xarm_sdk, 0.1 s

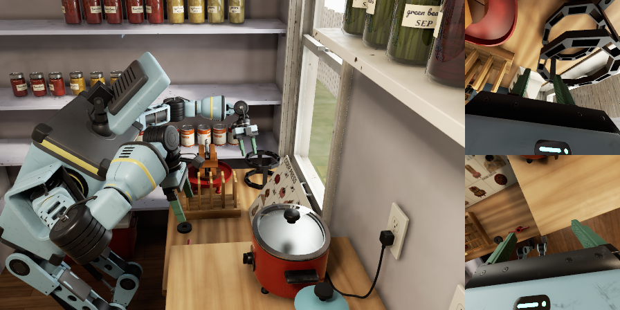R 442 -234 370, 26 0 -97, 0 -100 0, 110. L 597 515 163, 24 -46 -86, 89 46 0, 46. Base. Camera 638 -1146 1004, -6 89 -46, 100 8 1
right.set_servo_cartesian([442.2, -234.1, 369.8, 179.9, -14.9, 0.1])
right.set_gripper_position(850)
left.set_servo_cartesian([597.1, 514.5, 162.9, 179.8, 30.9, 117.0])
left.set_gripper_position(358)
base.move(0.0, 0.0, 0.0)

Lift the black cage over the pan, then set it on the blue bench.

right.set_servo_cartesian([442.3, -233.9, 369.7, 179.8, -14.9, 0.1])
left.set_servo_cartesian([593.8, 511.9, 134.0, 179.7, 30.4, 117.4])
base.move(0.0, 0.1, 0.0)
